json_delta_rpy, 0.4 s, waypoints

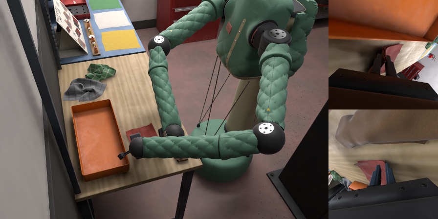R 665 371 883, 11 -48 -87, 6 88 -48, 13. L 779 351 888, -9 -64 -76, 8 -77 64, 13. Base. Camera 966 1176 2011, -25 -65 -72, -95 31 5

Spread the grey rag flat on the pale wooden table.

{"right": {"position": {"x": -5.8, "y": 13.7, "z": 28.1}, "rotation": {"roll": 8.9, "pitch": 0.2, "yaw": 0.8}}, "left": {"position": {"x": 3.9, "y": 32.0, "z": 28.6}, "rotation": {"roll": 0.0, "pitch": -0.1, "yaw": 0.0}}}
